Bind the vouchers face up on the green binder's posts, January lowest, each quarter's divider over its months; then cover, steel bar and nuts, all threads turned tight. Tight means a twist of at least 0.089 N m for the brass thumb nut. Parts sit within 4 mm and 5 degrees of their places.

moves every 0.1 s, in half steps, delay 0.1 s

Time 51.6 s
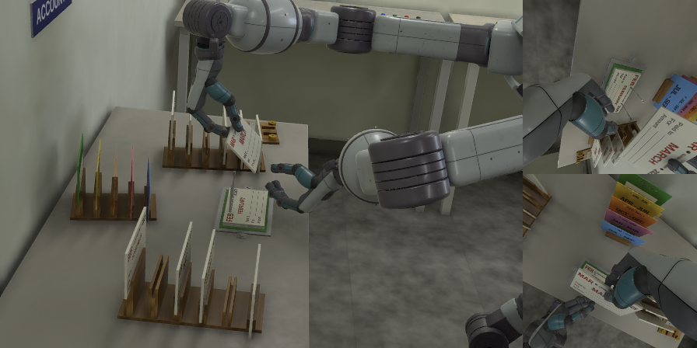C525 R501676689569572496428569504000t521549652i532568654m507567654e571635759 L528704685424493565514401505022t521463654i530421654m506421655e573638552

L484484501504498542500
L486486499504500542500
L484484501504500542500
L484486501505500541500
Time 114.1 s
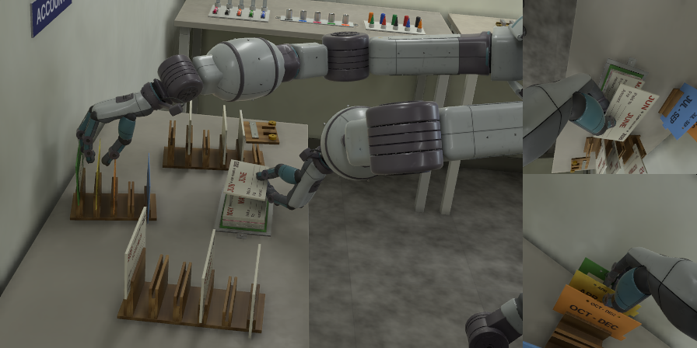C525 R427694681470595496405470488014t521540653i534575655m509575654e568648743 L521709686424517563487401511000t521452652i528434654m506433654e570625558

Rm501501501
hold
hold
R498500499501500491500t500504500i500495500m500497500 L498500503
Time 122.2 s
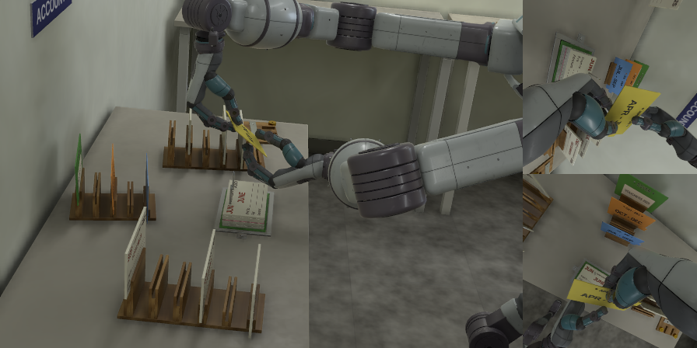C525 R500672689569572496428569504000t517550652i532562653m511567654e571632758 L515686690426459553558421520022t521463654i530421655m506420655e567648567

Rm495480488
hold
Rt516535483m495479487 Lt500495500i500503500m500504500
L500500500499498502500t500494500i500505500m500506500
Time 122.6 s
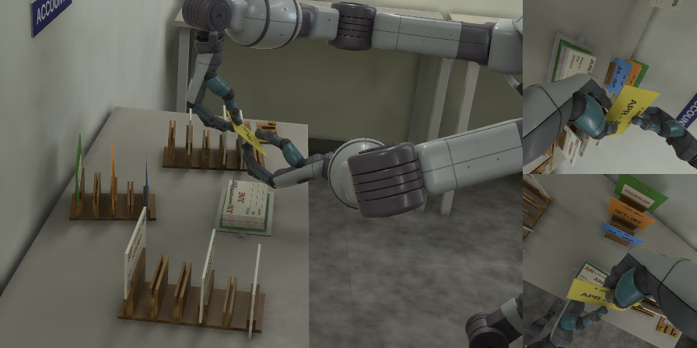C525 R500672689569572496428569504000t517550652i532563654m511567654e571632758 L515686690426459553558421520020t521462654i530422655m506421655e567648567

Lt500494500i500505500
L502502501500500500500t500494500i500505500m500506500
Rt517535483i497484492m497480488 Lt500494500i500505500m500506500
L500500500501500498500t500494500i500505500m500506500
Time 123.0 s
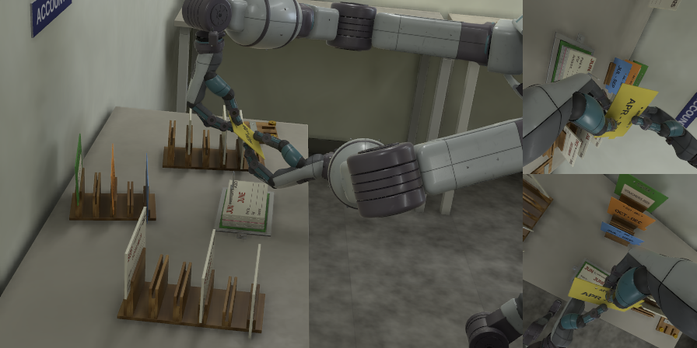C525 R500672689569572496428569504000t517550652i533563654m510567654e571632758 L515687690426459553558421520006t521455654i530428655m506429655e567648567

Lt500494500i500506500m500506500
Li500506500m500505500
Rt517535483m496479487 Lt501492497i500504498m500503498
Lt503478491i499512494m500506496
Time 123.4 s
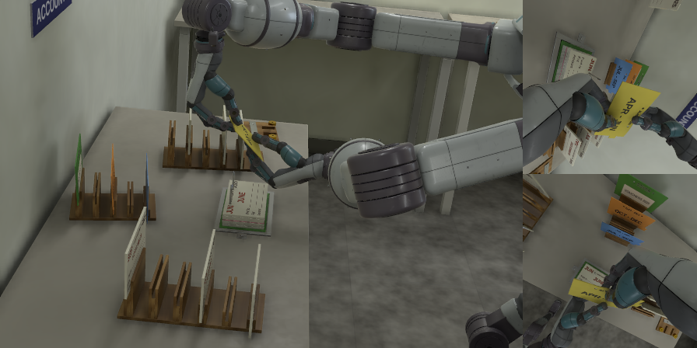C525 R500672689569572496428569504000t518550652i535563653m510567654e571632758 L515686690426459553558421520000t521452654i530433655m506433655e567648567

Lt505465483i499520490m501510494
Lt505464482i499523489m501512494
Lt505464482i499524489m501513493
Rt514527489i495488495m497484491
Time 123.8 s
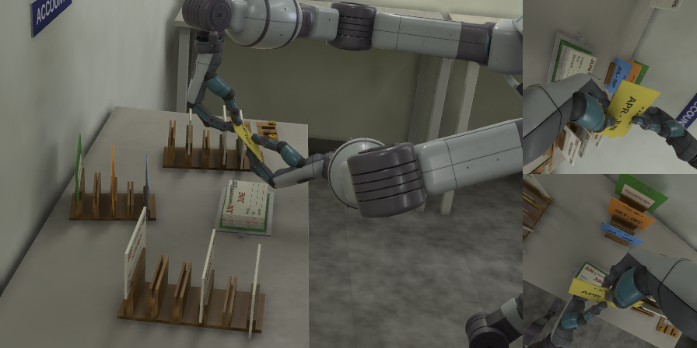C525 R500673689569572496428569504000t519550652i535563654m510567654e571632758 L515686690426459553558421520000t521449653i529433654m506433654e567648567

Rt505509497i498496498m499494497
R500500500500502500500t500499500i501500500m501500500 L500500500499500502500
Ri501500500m503501500
R498498499500500500500i501500500m501501500 L502502501500500500500
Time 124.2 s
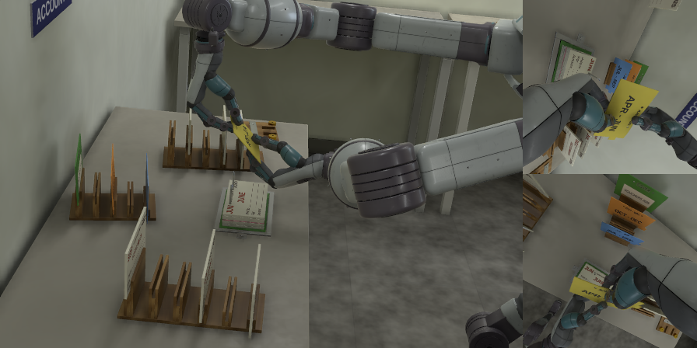C525 R500673689569572495428569505000t518547653i535564654m509568655e571633759 L515686690426459553558421520000t521449653i528433654m506433654e567648567

R493492500t500500499i500501500m501501500 L507506500501500498500
R487486505499498502500t501498499i500503499m501503499 L510510500501502496500
R482484524500498510500t501494500i500510500m500507500 L514516498502504487500e501494491
R485488546502498518500t502493501i499511500 L515520496504504478500
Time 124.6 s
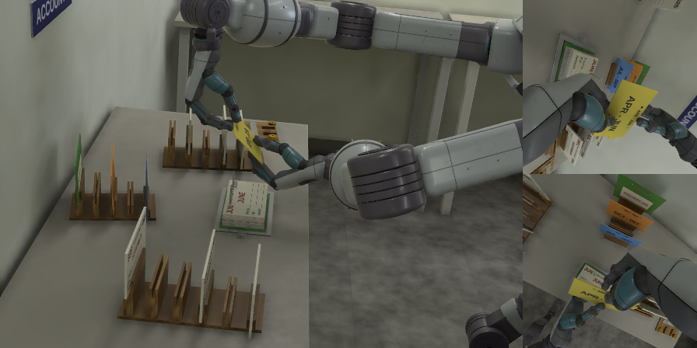C525 R498670690568574496426568504005t519545652i535568653m510571654e571631758 L516688689425461553555419519000t521449653i528433654m506433654e568648567

R493498571500498527500t502495501i499508501 L516522494504506471500
R502506590499496536500t502498501i499502501 L511520495504506464500
R508514599498496540500e571514625 L509520494504508461500
R509514600500496542500e577512619 L507520493505508459500
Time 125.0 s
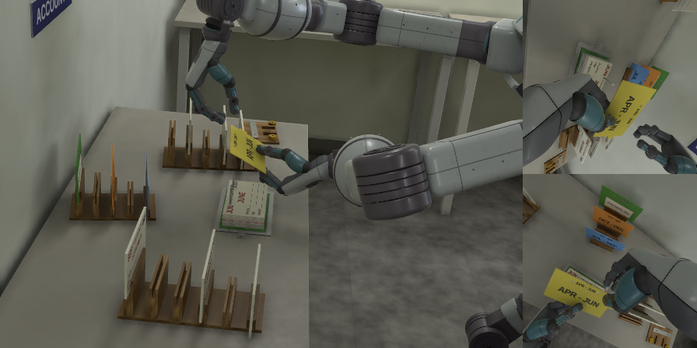C525 R496672706549587498413549502015t521540653i534575655m510576655e580633778 L519694688420477555536408514000t521449653i528433654m506433654e569645561

R508516599501496540500e581516610 L509522491505508459500
R507516596501496540500e587520605 L507522490505508459500
R509520597499496539500e590526597 L506524492505508459500
R509518600498496540500e599522596 L504520491504508461500
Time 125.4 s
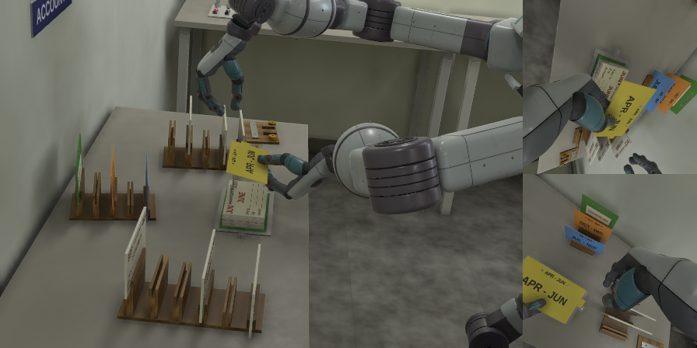C525 R497675726523597499403523499015t521540653i534575655m510576655e596636799 L521699687419497559509401508000t521449653i528433654m506433654e571638555

R508520602500496542500 L505518494503508465500
R509520600500496542500 L505516494502508470500t504465483i500524488
R507522596499496539500 L501510496502506480500
R507528593499496539500
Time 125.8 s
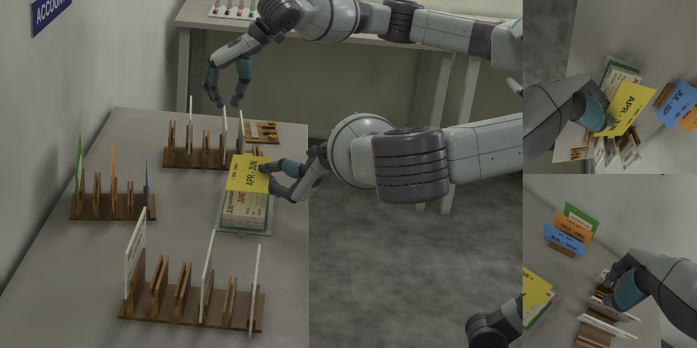C525 R497679746495600499400495496015t521540653i534575655m510576655e617641816 L522703686423512563489401505000t521449653i531434654m506433654e573632552

R506540578499498532500e591518548
R507548559500498524500e565510532 L500502500498500499500i497522489
R502542531e537510517 L500500500
R502536511499500504500e515512506
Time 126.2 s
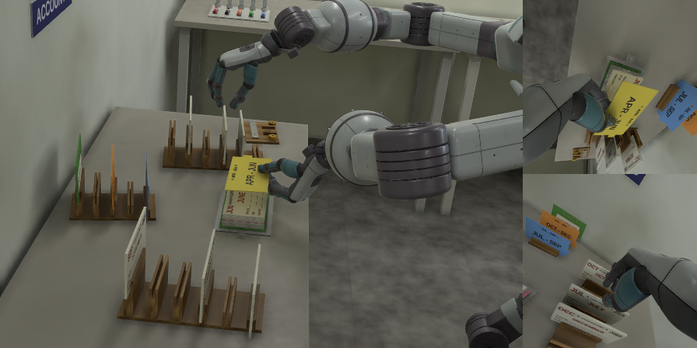C525 R498688758478598499403478494015t521540653i534575655m510576655e631644823 L522703686424513563488401506000t520449653i528433654m506433654e573632552

R497514500
Lt506465483i502524489
hold
hold
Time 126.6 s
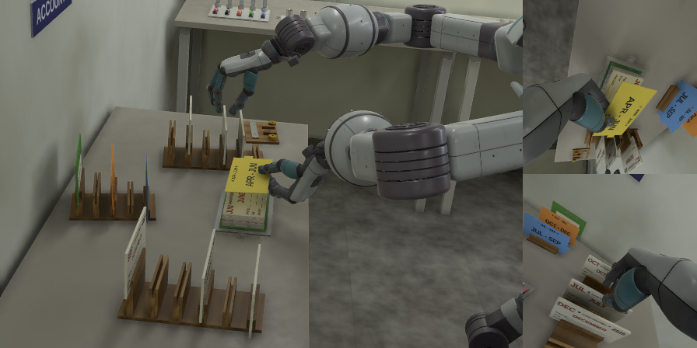C525 R497689758478597499403478494015t521540653i534575655m510576655e631645823 L522703686424513563488401506000t520449653i529433654m505433654e573631552

R500508500 L500502503498498499500
R498516499 L498506506495498496500
R500526497 L497508508494496495500
R498528499 L494510508494496495500
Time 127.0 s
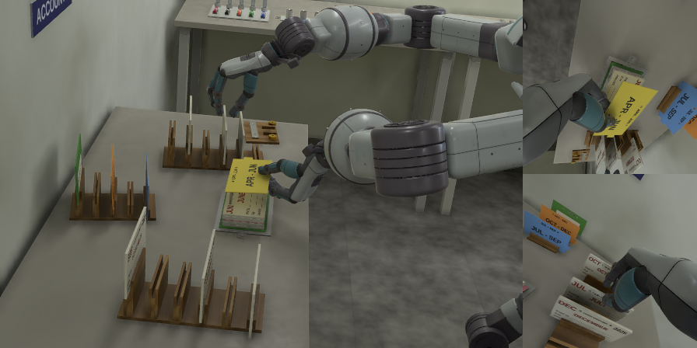C525 R497692758478598499403478495015t521540653i534575655m510576655e631646823 L521704687423516562486401508000t521449653i529433654m506433654e571630554

R500530500 L496514505
R500528500 L498514503
R501520498 L499514502
R500510500 L496508505
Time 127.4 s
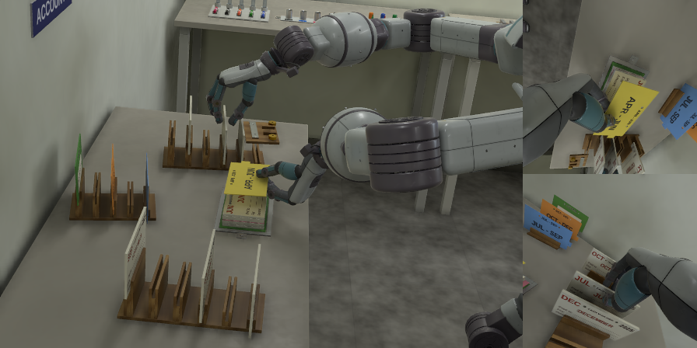C525 R497698758478598498403478495015t521540653i534575655m510576655e631648822 L521707687422518560484402510000t521449653i529433654m506433654e570631556

L496506505
L496504505
R500500500 L497506500
L498506499
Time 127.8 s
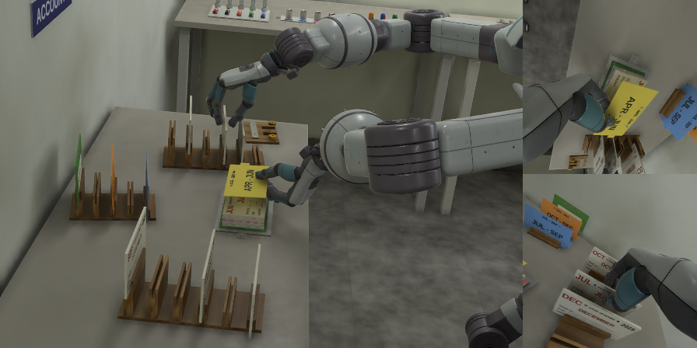C525 R497698758478597499403478495015t521540653i534575655m510576655e631648822 L521708688422518560485402510000t521449653i529433654m506433654e570632557

L500504497
hold
hold
hold
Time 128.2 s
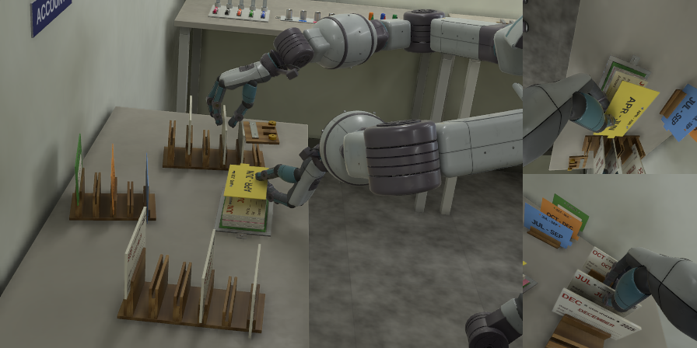C525 R497698758478597499403478495015t521540653i534575655m510576655e631648822 L521708688422518560485402510000t521449653i529433654m506433654e570632557

R497500500501500491500t500505500i500496500m500496500 L498502499499500492500t502482493i500512495m501507497
R496500499501500486500t500506500i500494500m500494500 L498504499499500484500t499500500i500501500m500501500
R493500500501500481500t500506500i500494500 L497506500498500476500t500501500i500499500m500499500
R496502499500500483500t500506500i499494500m499494500 L497508500497500470500
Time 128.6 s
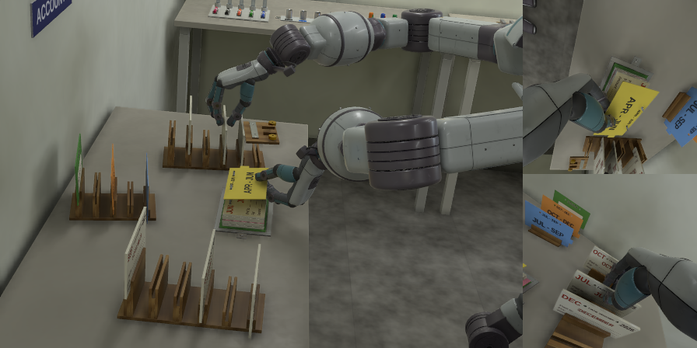C525 R497698758486599499401485495005t521545654i534570655m510571655e628647821 L521710687424526560476404510000t520451653i529432655m506432655e570629558

R497498500501500488500t500505500i499494500m500494500 L499506502498500469500t500500499i500499499m500499499
Rt501506498i499496498m499497498 L502508501497500470500i500499500m500499500e494458515
Rt502521491i498490495m499492494 L513508499498500479500t500504500i500495500m500495500
Rt504534484i496485492m498486491 L523504499t501510500i500491500m500491500
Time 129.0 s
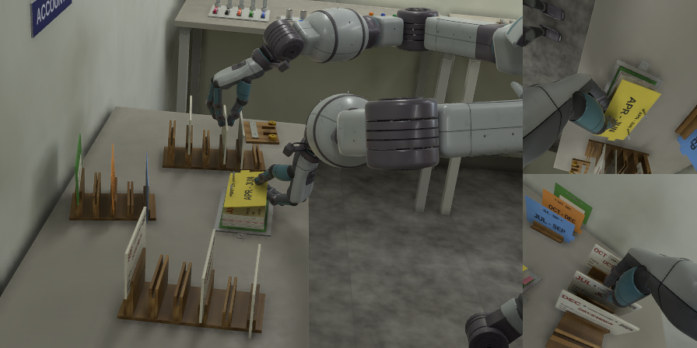C525 R497698758491600499401491495000t521547653i534567655m509568654e626647820 L521712688430540560458410511002t520452653i530430654m506429655e569622560

R500494500t505537482i496482492m498484491 L531508498t501512500i500490500m500490499
R500484497t505535483 L530512497t501508500i500494500m500494500
R499466494e497482500 L526520499
R499448487 L523526499500500497500i500497501
